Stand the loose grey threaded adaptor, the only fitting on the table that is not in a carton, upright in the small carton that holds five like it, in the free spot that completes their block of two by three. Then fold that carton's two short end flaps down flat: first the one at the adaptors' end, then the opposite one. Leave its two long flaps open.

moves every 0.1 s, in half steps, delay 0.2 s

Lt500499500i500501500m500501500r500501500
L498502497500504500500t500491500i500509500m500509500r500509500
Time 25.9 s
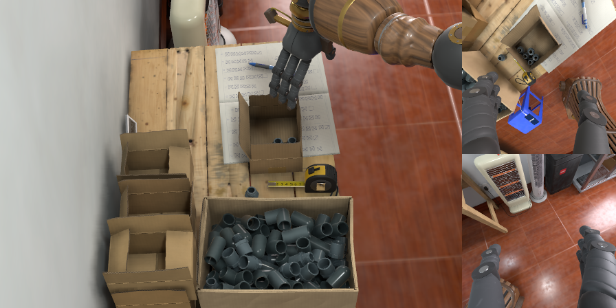C554 R630801674443580520534501594126t500425645i523574647m500574647r477574647e728779612 L521785505500600500568500573126t500576645i523426647m500426647r477426647e574706441

L492508493500508500500t500488500i500512500m500512500r500512500
L487516490500512500500t500489500i500511500m500511500r500511500
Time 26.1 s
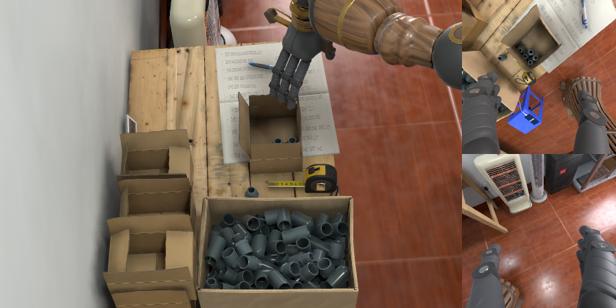C554 R630801674443580520534501594126t500425645i523574647m500574647r477574647e728779612 L521785505500600500569500573126t500573645i523429647m500429647r477429647e574706441

L484520485500518500500t500491500i500511500m500511500r500511500
L481522482500522500500t500493500i500511500m500511500r500511500
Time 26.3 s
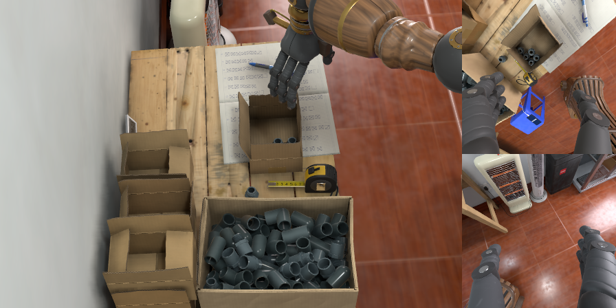C554 R630801674443580520534501594126t500425645i523574647m500574647r477574647e728779612 L519787504500600500572500569110t500565645i523438647m500438647r477438647e575711441

L481524482500522500500t500494500i500511500m500511500r500511500
L481524482500522500500t500494500i500511500m500511500r500511500
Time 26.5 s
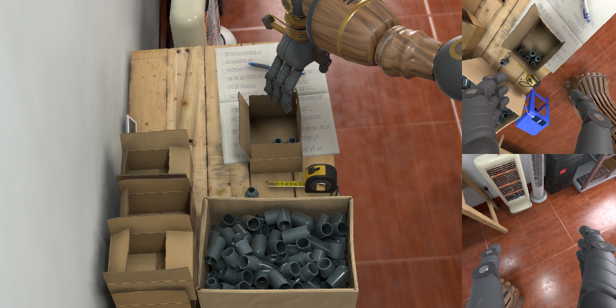C554 R630801674443580520534501594126t500425645i523574647m500574647r477574647e728779612 L517789502500600500578500563099t500561646i523444647m500444647r477444647e576715442

L480524483500522500500t500493499i500511500m500511500r500511500
L481524482498522501500t500492499i500511500m500511500r500511500
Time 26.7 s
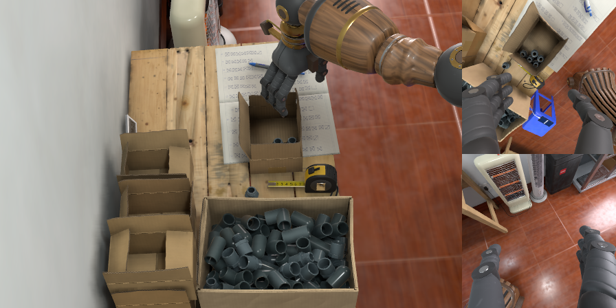C554 R630801674443580520534501594126t500425645i523574647m500574647r477574647e728779612 L515792500501600500583499556090t500558646i523450647m500450647r477450647e577719442

L481522482500522503500t500491500i500511500m500511500r500511500
L481522482501522502500t500490500i500512500m500512500r500512500
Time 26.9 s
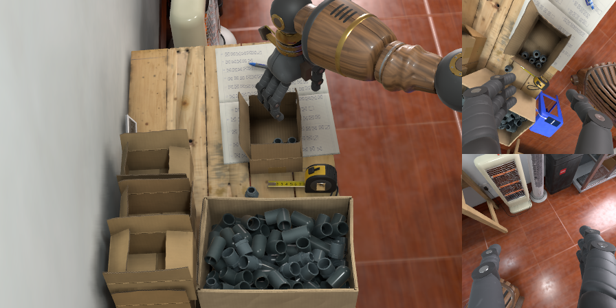C554 R630801674443580520534501594126t500425645i523574647m500574647r477574647e728779612 L513795498501600500587499549079t500554645i523457647m500457647r477457647e577723444

L480524483500522500500t500490500i500512500m500512500r500512500
L480522483498522501500t500490500i500512500m500512500r500512500
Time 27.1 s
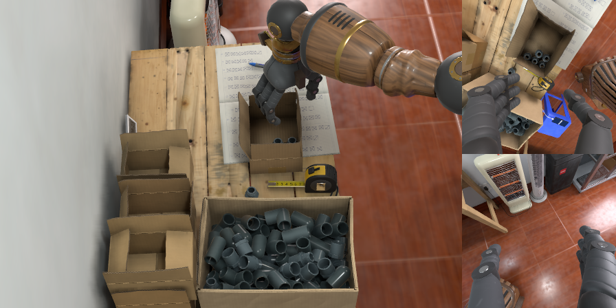C554 R630801674443580520534501594126t500425645i523574647m500574647r477574647e728779612 L511798496500600500591500541068t500549645i523464647m500464647r477464647e578725444

L481522482498522501500t500490500i500511500m500511500r500511500
L481524482500522500500t500489500i500506500m500506500r500506500
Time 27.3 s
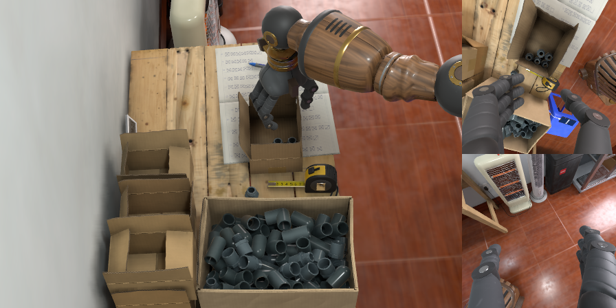C554 R630801674443580520534501594126t500425645i523574647m500574647r477574647e728779612 L508800494500600500594500533055t500543645i523471647m500471647r477471647e578729446

L481524482500522500500t500488500i500505500m500505500r500505500
L481522482500522500500t500488500
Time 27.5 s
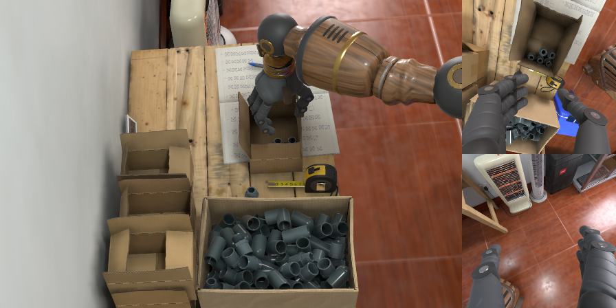C554 R630801674443580520534501594126t500425645i523574647m500574647r477574647e728779612 L506803492500600500597500525044t500538645i523476647m500476647r477476647e578732448

L480522483500522500500t500497499
L480522483500522500500t500496499i500503499m500503499r500503499
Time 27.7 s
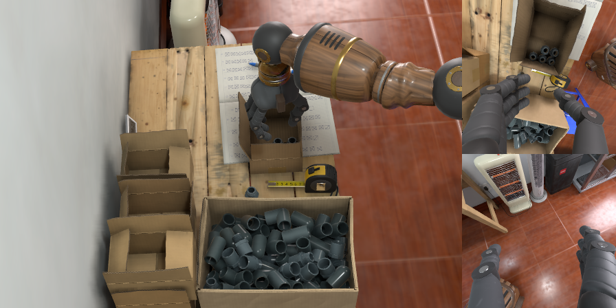C554 R630801674443580520534501594126t500425645i523574647m500574647r477574647e728779612 L504806490501600500599499516036t500531646i523478647m500478647r477478647e578734450

L481522482500522503500t500495500i500500499m500500499r500500499
L481524482500522503500t500496499i500501499m500501499r500501499
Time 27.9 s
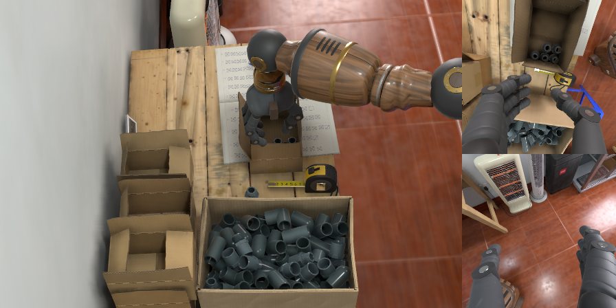C554 R630801674443580520534501594126t500425645i523574647m500574647r477574647e728779612 L502808488501600500600499507033t500529645i523479647m500479647r477479647e578737452

L481524482500522500500t500494499i500502500m500502500r500502500
L480524483500522500500t500492497i500504499m500504499r500504499
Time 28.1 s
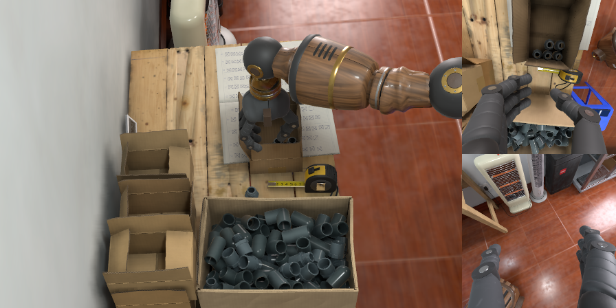C554 R630801674443580520534501594126t500425645i523574647m500574647r477574647e728779612 L499811485500600500600500499029t500526645i523480646m500480646r477480646e578738454

L478526481498522501500t500493498
L478528481498522501500t500500501i500497501m500497501r500497501
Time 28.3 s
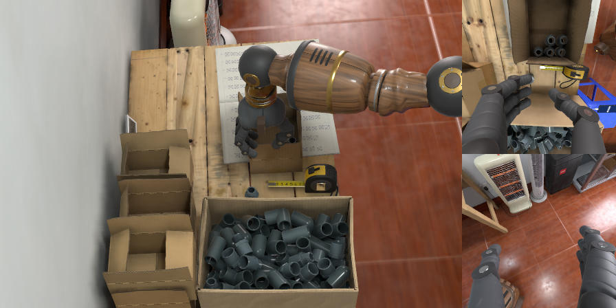C554 R630801674443580520534501594126t500425645i523574647m500574647r477574647e728779612 L497814484501600500599499490025t500523644i523481646m500481646r477481646e577740457

L480528483500522500500i500496501m500496501r500496501
L484530485500520500500
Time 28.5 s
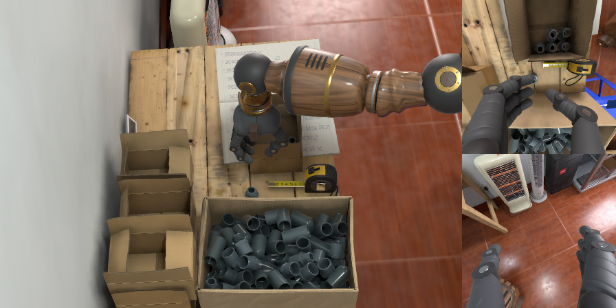C554 R630801674443580520534501594126t500425645i523574647m500574647r477574647e728779612 L495817481500600500598500481021t500520643i523482646m500482646r477482646e576742460

L488530487498516501500
L491526492500510503500
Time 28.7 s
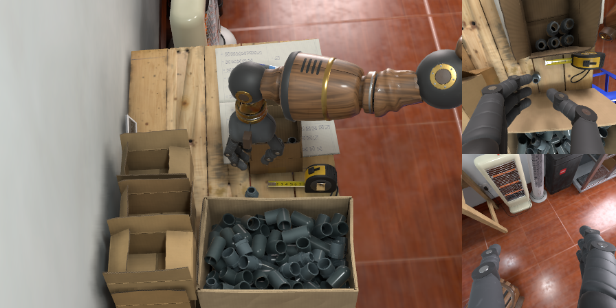C554 R630801674443580520534501594126t500425645i523574647m500574647r477574647e728779612 L493821480501600500596499474026t500523644i523479646m500479646r477479646e575743464

L496524495
L499520498
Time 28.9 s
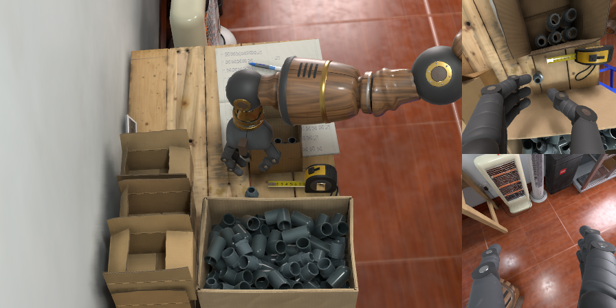C554 R630801674443580520534501594126t500425645i523574647m500574647r477574647e728779612 L492824479500600500595500469027t500523645i523479646m500479646r477479646e574744466

L500518500
L500512500
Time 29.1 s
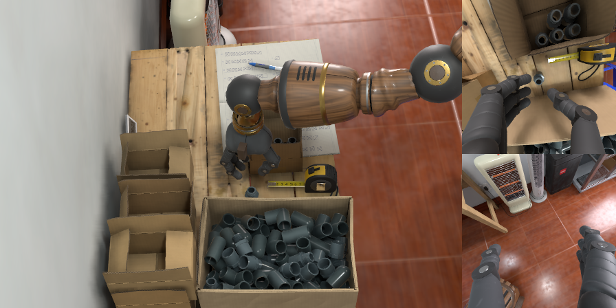C554 R630801674443580520534501594126t500425645i523574647m500574647r477574647e728779612 L492826478500600500595500469027t500523645i523479646m500479646r477479646e574745468

L500504500
hold
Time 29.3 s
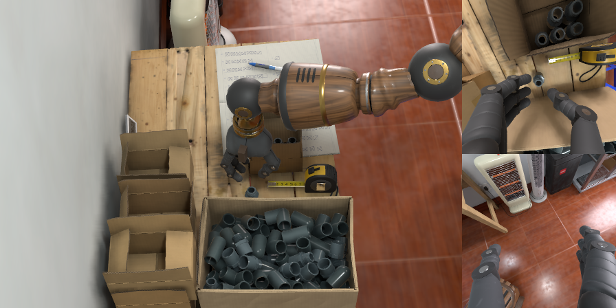C554 R630801674443580520534501594126t500425645i523574647m500574647r477574647e728779612 L492828478500600500595500469027t500523645i523479646m500479646r477479646e574746469

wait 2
L500502500
L502520499t500498500i500501500m500501500r500501500
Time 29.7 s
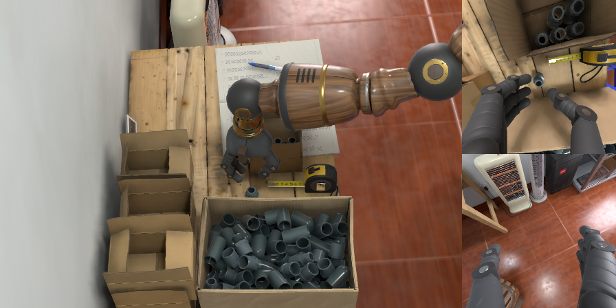C554 R630801674443580520534501594126t500425645i523574647m500574647r477574647e728779612 L492828478500600500595500469027t500523645i523479646m500479646r477479646e574746469

L502538499t500495499i500502500m500502500r500502500
L502550499t500499500i500501500m500501500r500501500
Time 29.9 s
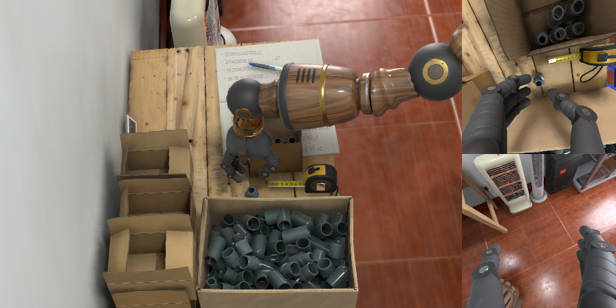C554 R630801674443580520534501594126t500425645i523574647m500574647r477574647e728779612 L491829478500600500595500469027t500523645i523479646m500479646r477479646e573746470

L500554500t500496499i500502500m500502500r500502500
L500544500t500499500i500501500m500501500r500501500
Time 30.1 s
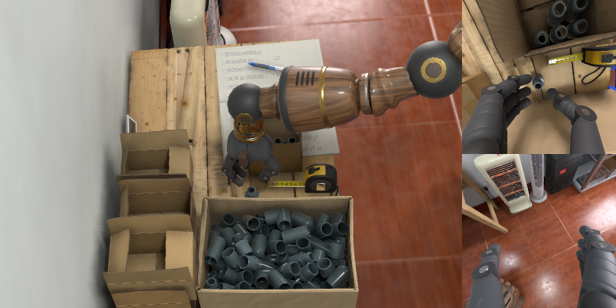C554 R630801674443580520534501594126t500425645i523574647m500574647r477574647e728779612 L492835478500600500595500469023t500521644i523480646m500480646r477480646e572747475

L500528500t500496499i500502499m500502499r500502499
L500514500t500499500i500501500m500501500r500501500
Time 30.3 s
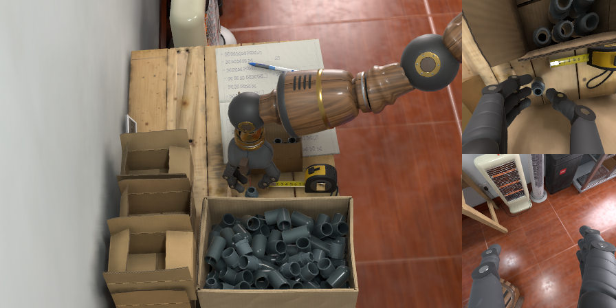C554 R630801674443580520534501594126t500425645i523574647m500574647r477574647e728779612 L492840478500600500595500469022t500520644i523480646m500480646r477480646e570747480

Lt500497500i500502500m500502500r500502500
Lt500502501i500500501m500500501r500500501
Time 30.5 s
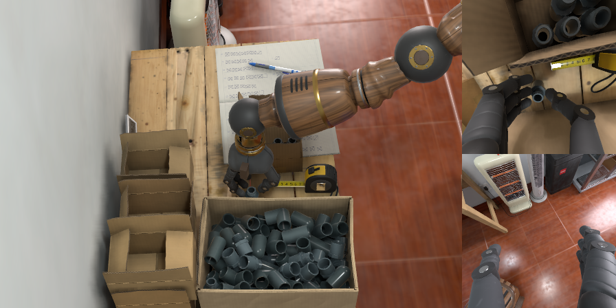C554 R630801674443580520534501594126t500425645i523574647m500574647r477574647e728779612 L492842478500600500595500469020t500519644i523481646m500481646r477481646e569746482

Lt500498501i500503501m500503501r500503501
Lt500497500i500504500m500504500r500504500
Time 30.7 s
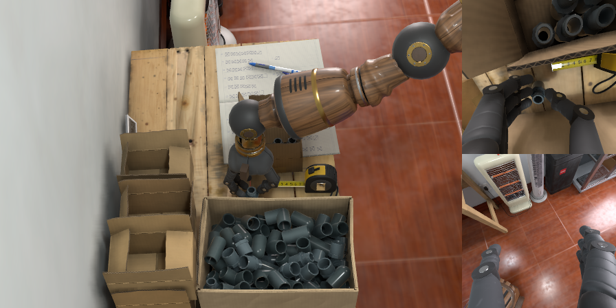C554 R630801674443580520534501594126t500425645i523574647m500574647r477574647e728779612 L492843478500600500595500469018t500518644i523482646m500482646r477482646e569746482

Lt500496500i500506500m500506500r500506500
Lt500499500i500501500m500501500r500501500
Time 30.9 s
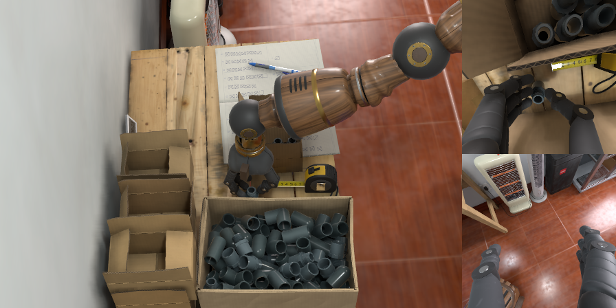C554 R630801674443580520534501594126t500425645i523574647m500574647r477574647e728779612 L492843478500600500595500469015t500517645i523484647m500484647r477484647e569746482

Lt500496499i500502499m500502499r500502499
Lt500495499i500503499m500503499r500503499
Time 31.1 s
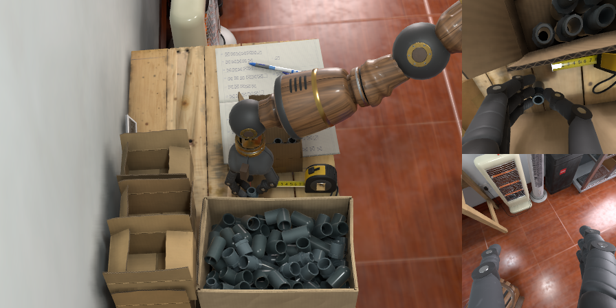C554 R630801674443580520534501594126t500425645i523574647m500574647r477574647e728779612 L492843478500600500595500469012t500516645i523486647m500486647r477486647e569746482

Lt500497499i500502499m500502499r500502499
hold
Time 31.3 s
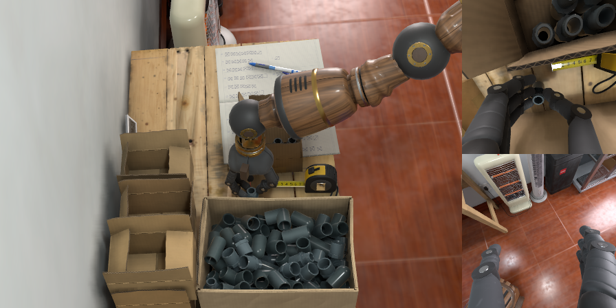C554 R630801674443580520534501594126t500425645i523574647m500574647r477574647e728779612 L492843478500600500595500469010t500514644i523487646m500486646r477486646e569746482

Lm500502500r500502500
Lt500498499
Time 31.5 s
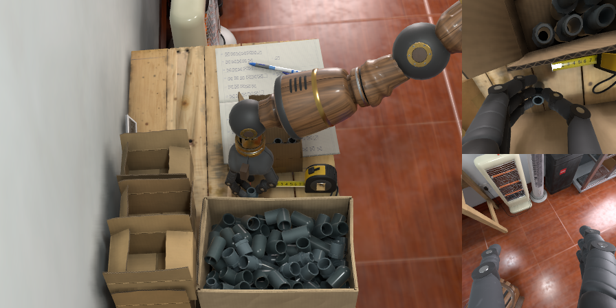C554 R630801674443580520534501594126t500425645i523574647m500574647r477574647e728779612 L492843478500600500595500469010t500514644i523488646m500487646r477487646e569746482

hold
L500496500i500501500m500502499r500502499
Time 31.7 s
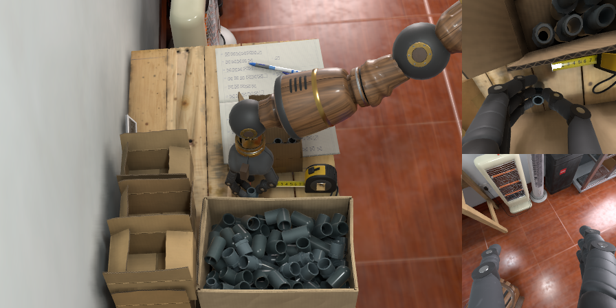C554 R630801674443580520534501594126t500425645i523574647m500574647r477574647e728779612 L492843478500600500595500469010t500514644i523488646m500487647r477487647e569746482

L500478500t500497499
L500456500500502500500
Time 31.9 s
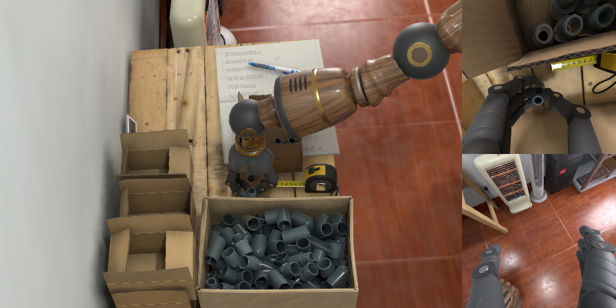C554 R630801674443580520534501594126t500425645i523574647m500574647r477574647e728779612 L492842478500600500595500469010t500514644i523488646m500487647r477487647e569747482

R502498499 L502430499500506500500r500502499
L503412500500510500500m500502499
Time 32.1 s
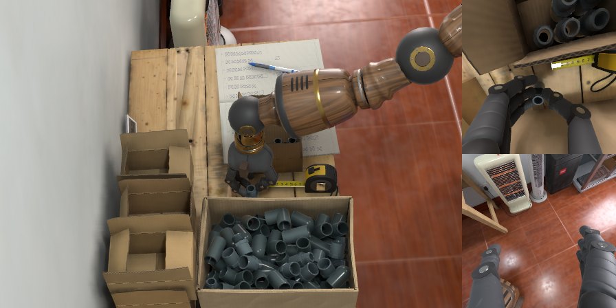C554 R630801675443580520534501594126t500425645i523574647m500574647r477574647e728779612 L491838478500600500595500469009t500514644i523489646m500487646r477487646e571747477

L502400503502514499500m500503499r500503499
L503400508502520499500t500496499
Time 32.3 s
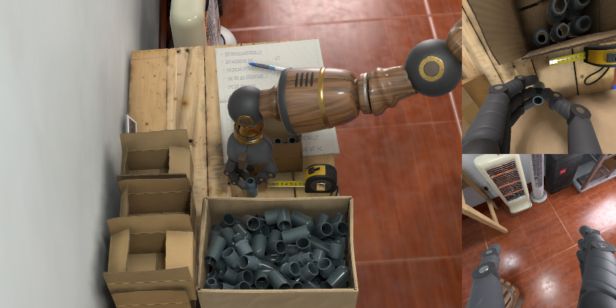C554 R630801674443580520534501594126t500425645i523574647m500574647r477574647e728779612 L492825478499600500593500464009t500514644i523489646m500487646r477487646e574746469

L507420522500528500500
L509446536499532498500
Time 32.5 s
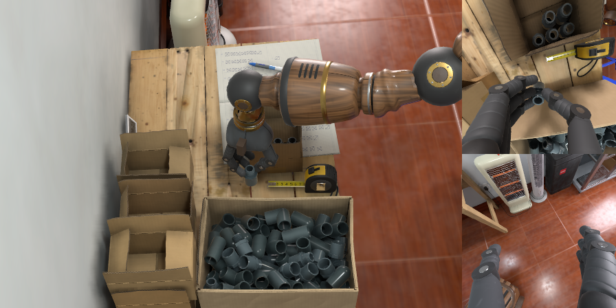C554 R630801674443580520534501594126t500425645i523574647m500574647r477574647e728779612 L492817479499600500591500458009t500514644i523489646m500487646r477487646e575742462

L511468544500534497500
L512484549502536499500i500501500
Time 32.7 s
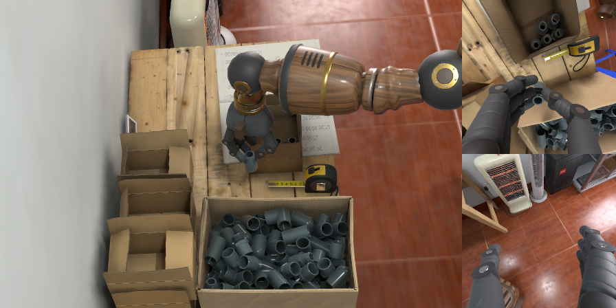C554 R630801674443580520534501594126t500425645i523574647m500574647r477574647e728779612 L493811483500600499585500447009t500513644i523489646m500487646r477487646e575740459

L513494550502538499500
L513498550500538500500
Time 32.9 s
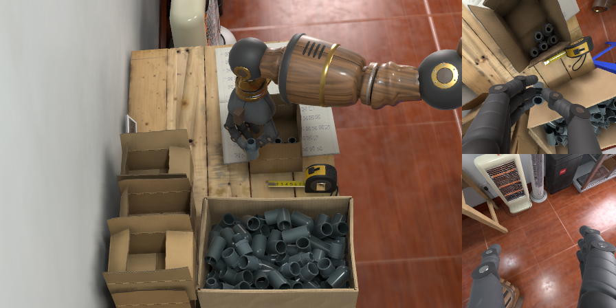C554 R630801674443580520534501594126t500425645i523574647m500574647r477574647e728779612 L495809490500600500574500433009t500513644i523489646m500487646r477487646e575741460

L514500552500536500500
L516502551500536500500
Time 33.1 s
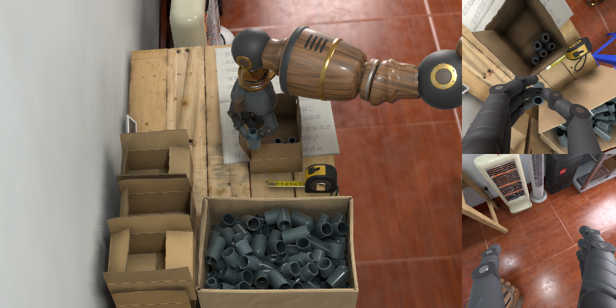C554 R630801674443580520534501594126t500425645i523574647m500574647r477574647e728779612 L496808496500600500564500423009t500513644i523490646m500487646r477487646e575743462

L513504548500536500500
L512510546500536500500
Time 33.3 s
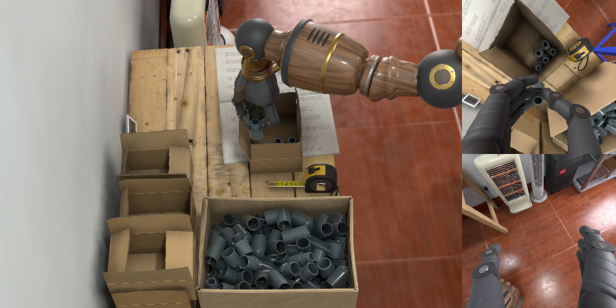C554 R630801674443580520534501594126t500425645i523574647m500574647r477574647e728779612 L498809501500600500552500415009t500513644i523490646m500487646r477487646e576745465

L512524539502536499500
L508538531500534500500
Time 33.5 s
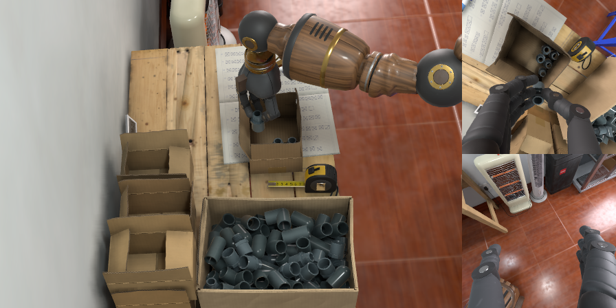C554 R630801674443580520534501594126t500425645i523574647m500574647r477574647e728779612 L499810505500600500543500410009t500513644i523490646m500487646r477487646e576748468

L504554519500532500500
L503564508500530500500
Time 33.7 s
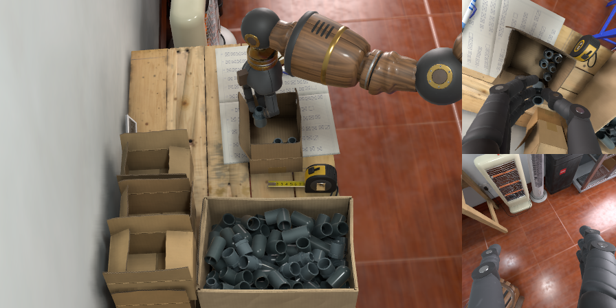C554 R630801674443580520534501594126t500425645i523574647m500574647r477574647e728779612 L500814509500600500530500405009t500513644i523490646m500487646r477487646e577751472

L501556502500522500500
L500540500500514500500
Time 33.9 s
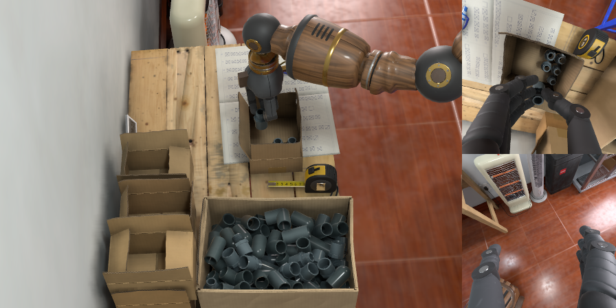C554 R630801674443580520534501594126t500425645i523574647m500574647r477574647e728779612 L500821510501600500519500402009t500513644i523490646m500487646r477487646e578754475

L499520498
L500504500501502502500
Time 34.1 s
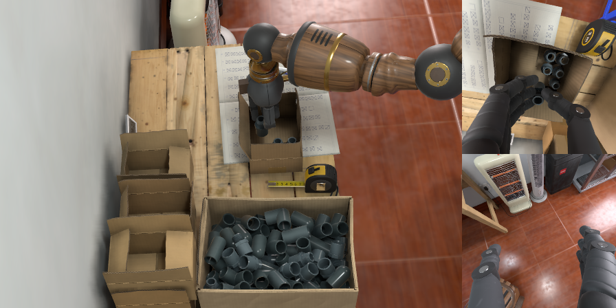C554 R630801674443580520534501594126t500425645i523574647m500574647r477574647e728779612 L500826510501600500513500401009t500513644i523490646m500487646r477487646e578755478

L502498499
hold
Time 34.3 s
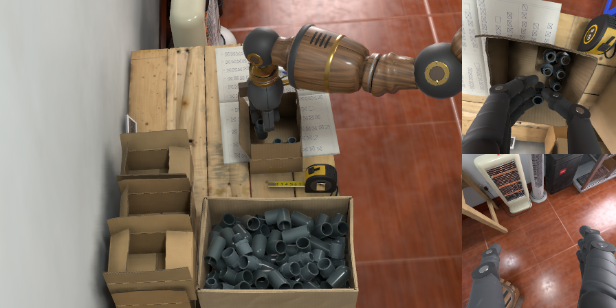C554 R630801674443580520534501594126t500425645i523574647m500574647r477574647e728779612 L500827510500600500512500401009t500513644i523490646m500487646r477487646e578755478

L500500500498500501500
L500510500494500499500
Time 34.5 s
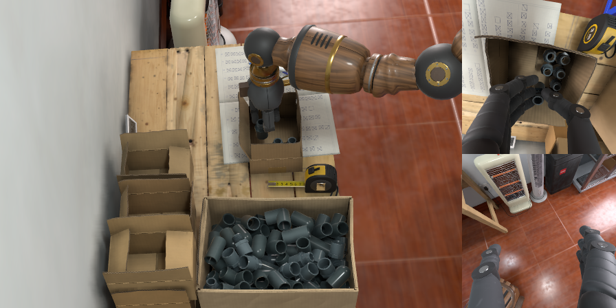C554 R630801674443580520534501594126t500425645i523574647m500574647r477574647e728779612 L500827510500600500512500401009t500513644i523490646m500487646r477487646e579755477

L500524500488500497500
L500532500485500496500
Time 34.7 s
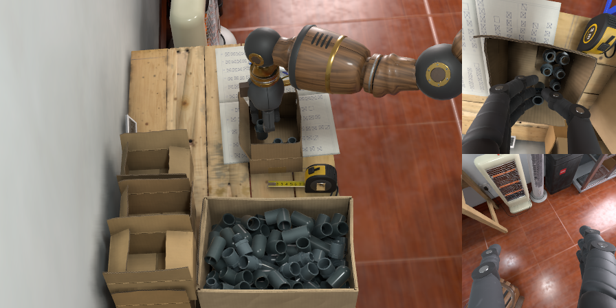C554 R630801674443580520534501594126t500425645i523574647m500574647r477574647e728779612 L500828510500600498512498401009t500513644i523490646m500487646r477487646e579756479

L500536500485500496500
L500532497488500497500
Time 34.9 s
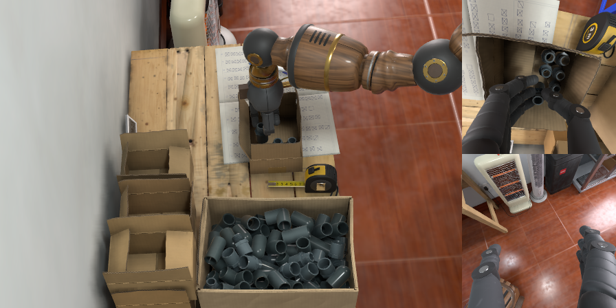C554 R630801674443580520534501594126t500425645i523574647m500574647r477574647e728779612 L500832510502600493512493401009t500513644i523490646m500487646r477487646e578757484

L502528496492500499500
L502524496
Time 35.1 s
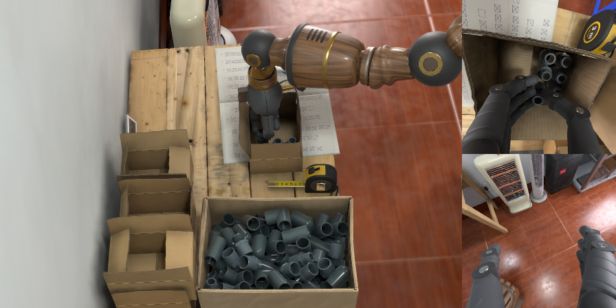C554 R630801674443580520534501594126t500425645i523574647m500574647r477574647e728779612 L500835509504599488512488401009t500513644i523490646m500487646r477487646e577757489

L502520496
L500512497
